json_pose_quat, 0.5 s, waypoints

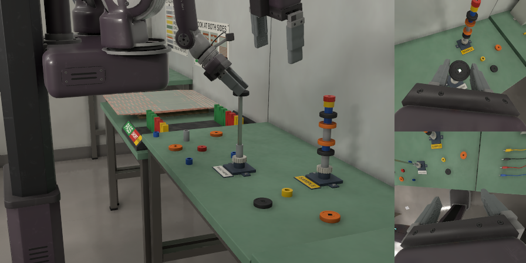R 323 -256 438, 23 23 -95, 17 -97 -19, 94. L 483 222 262, 59 -44 -68, -60 -80 -1, 48. Base. Camera -171 -1098 543, 35 90 -27, 93 -36 -1
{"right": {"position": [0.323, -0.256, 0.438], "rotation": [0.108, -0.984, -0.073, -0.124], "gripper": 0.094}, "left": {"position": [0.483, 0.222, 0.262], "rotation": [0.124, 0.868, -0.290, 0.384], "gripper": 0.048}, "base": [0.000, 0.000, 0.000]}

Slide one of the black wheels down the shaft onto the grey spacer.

{"left": {"position": [0.483, 0.223, 0.169], "rotation": [0.122, 0.869, -0.287, 0.385], "gripper": 0.039}}
